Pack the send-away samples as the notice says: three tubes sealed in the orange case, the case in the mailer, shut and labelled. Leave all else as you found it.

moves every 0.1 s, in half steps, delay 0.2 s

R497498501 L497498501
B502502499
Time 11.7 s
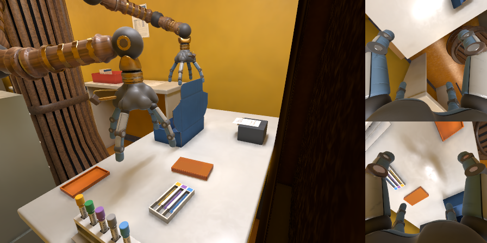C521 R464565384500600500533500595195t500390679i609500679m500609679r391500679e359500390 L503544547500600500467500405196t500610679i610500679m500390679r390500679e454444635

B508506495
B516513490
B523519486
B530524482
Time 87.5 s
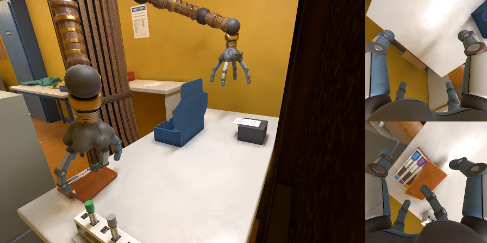C521 R427585371485598508586517451089t500385678i587500679m500493665r413500679e388525456 L568544524500600500448500415196t500610679i610500679m500390679r390500679e538445621

R499512493505488509500
R499514493504486511500
R496516494504488511500
R496518496504492506500
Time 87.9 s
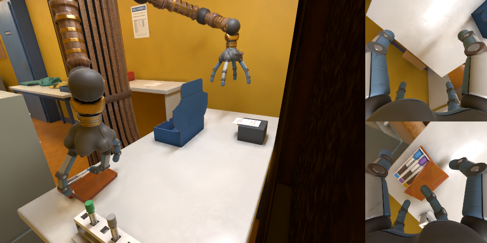C521 R427587370480597510587523457089t500385678i587500679m500493665r413500679e390524453 L568544524500600500448500415196t500610679i610500679m500390679r390500679e538445620

R493520501501496503500
R492518503
R494510504
hold
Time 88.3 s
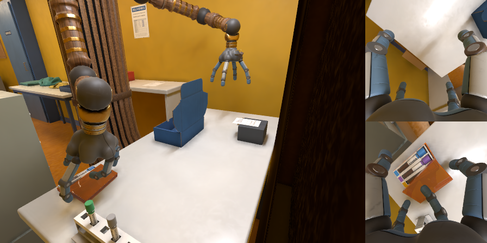C521 R426591369474596511589529463089t500385678i587500679m500493665r413500679e392524451 L568544524500600500448500415196t500610679i610500679m500390679r390500679e538445621

hold
hold
Ri482500501r517500501
hold
Ri483500500r517500500
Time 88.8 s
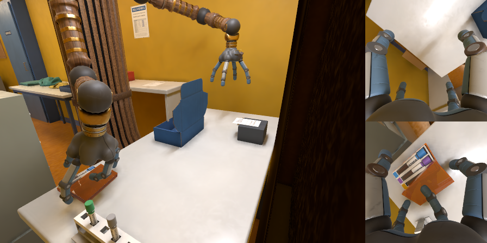C521 R426592369473596510589529463089t500385678i587500679m500493665r413500679e391524452 L568544524500600500448500415196t500610679i610500679m500390679r390500679e538445621

Ri485500499r515500499
Ri483500499r517500499
hold
hold
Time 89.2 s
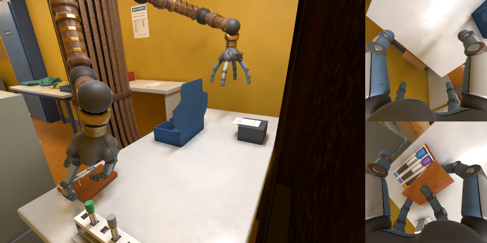C521 R426592369473596510589528463089t500385678i573500680m500493665r426500679e391524452 L568544524500600500448500415196t500610679i610500679m500390679r390500679e538445621

hold
hold
R498482499
R496464500499502497500
R487464503494508486500
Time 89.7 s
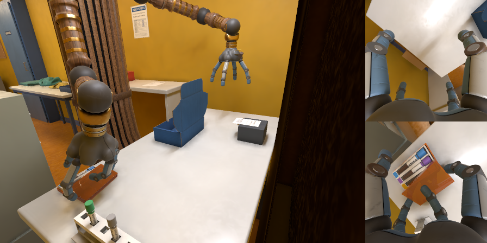C521 R426592369473596510589528463089t500385678i573500680m500493665r427500680e391524452 L568544524500600500448500415196t500610679i610500679m500390679r390500679e538445621

R479476507489514477500
R473486509487516471500
R474490507487516471500
R479494505489512477500
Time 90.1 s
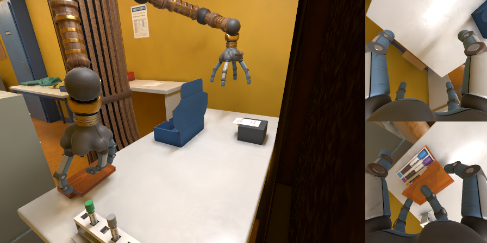C521 R424586370483598507589518457089t500385678i573500680m500493665r427500680e387525457 L568544524500600500448500415196t500610679i610500679m500390679r390500679e538445620

R487496503492508485500
hold
hold
hold
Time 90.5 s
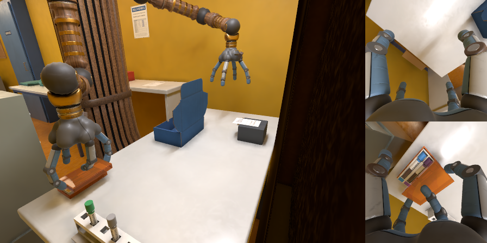C521 R421584371501600500586499448089t500385678i573500680m500493665r427500680e379527466 L567544524500600500448500415196t500610679i610500679m500390679r390500679e538445620

hold
R496498500
hold
hold
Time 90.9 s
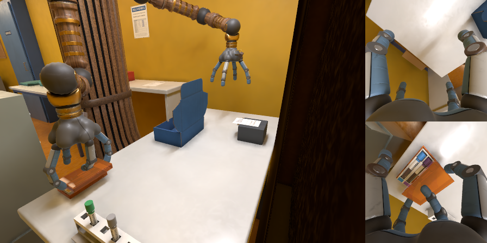C521 R421584371501600499585499448089t500385678i573500680m500493665r427500680e379527466 L568544524500600500448500415196t500610679i610500679m500390679r390500679e538445620

hold
R487502509496500496500
R472502520492502494500
R461504530488502492500
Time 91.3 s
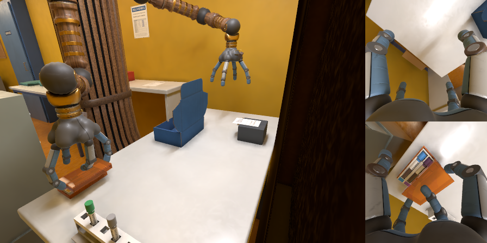C521 R421584371502600499585498448089t500385678i573500680m500493665r427500680e379527466 L568544524500600500448500415196t500610679i610500679m500390679r390500679e538445620

R458506531487500491500
R466510523490500493500
R480512514494500495500
R490514506
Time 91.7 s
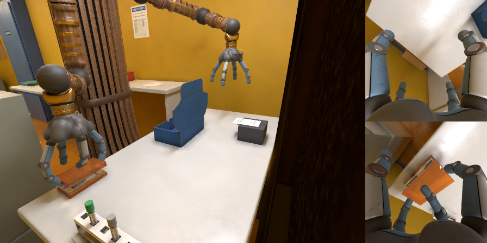C521 R413585376507599490585489448089t500385678i573500680m500493665r427500680e371527478 L567544524500600500448500415196t500610679i610500679m500390679r390500679e538445620

R496512500
R496510498
R496506498
R495502497
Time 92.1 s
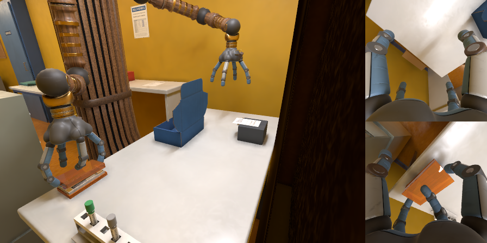C521 R411588377509599488585486448089t500385678i573500680m500493665r427500680e368527483 L568544524500600500448500415196t500610679i610500679m500390679r390500679e538445620

R494500495
R494502495503500499500
R496504496506500496500
R497504496506502496500
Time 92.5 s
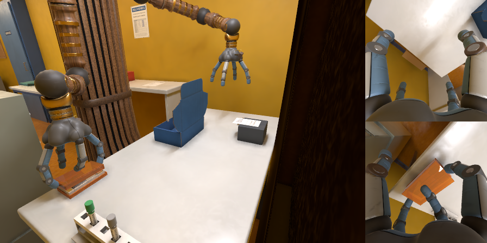C521 R411589377509599489585487448089t500385678i573500680m500493665r427500680e368527482 L568544524500600500448500415196t500610679i610500679m500390679r390500679e538445620

R498502495506502496500
R500500496504500497500
R504500496
R505500498503500504500
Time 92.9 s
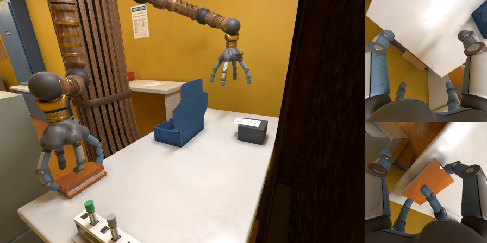C521 R411590376511599493584487447089t500385678i573500680m500493665r427500680e370527479 L568544524500600500448500415196t500610679i610500679m500390679r390500679e538445620

R504500497505500509500
R502502496506500510500
R501504498507500508500
R501504498505500507500
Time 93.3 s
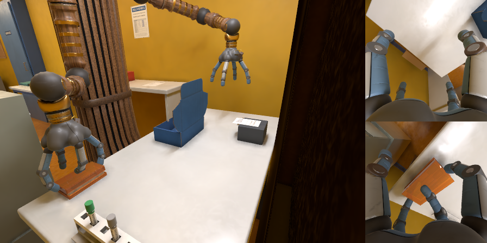C521 R412590375507600496584491447089t500385678i573500680m500493665r427500680e371527477 L568544524500600500448500415196t500610679i610500679m500390679r390500679e538445620

R501502498504500506500
R499506502
R496510504
R496508503
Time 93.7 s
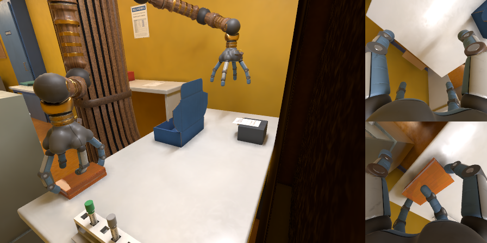C521 R412591375502600499585498447089t500385678i573500680m500493665r427500680e374527473 L568544524500600500448500415196t500610679i610500679m500390679r390500679e538445620

R498508504
hold
hold
R497512501
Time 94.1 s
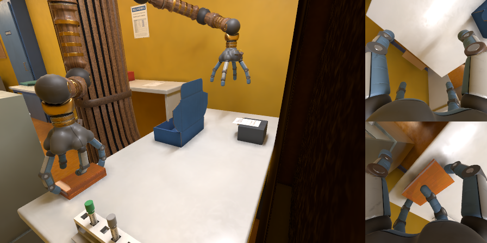C521 R412592375502600499585498447088t500385678i573501680m500493664r426501680e374527473 L568544524500600500448500415196t500610679i610500679m500390679r390500679e538445620

R497518501
R496522503m501502501
R496526503m501503502
R496528504m501504504
R496532504
